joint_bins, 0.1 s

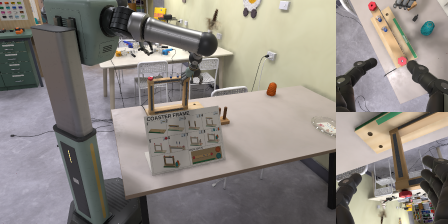R joints 59 70 -80 104 -40 -11 -5, 576 -319 1031, 46 30 -84, -48 88 5, 97, tips 0 -60 146, 23 55 147, 0 55 147, -23 56 147. L joints 127 15 -120 125 -39 -8 -148, 469 -66 1222, 34 -38 -86, -93 -29 -23, 48, tips 0 33 145, 23 -103 129, 0 -32 147, -23 -103 129. Torso joints 929. Base. Camera -698 -935 1594, 74 46 -49, 53 -85 1

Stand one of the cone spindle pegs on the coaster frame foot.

122 129 128 121 133 121 139 165 128 130 128 128 125 128 128 125 128 128 125 128 128 128 128 128 128 128 128 97 128 128 128 128 128 128 128 128 128 128 128 128 128 128 128 128
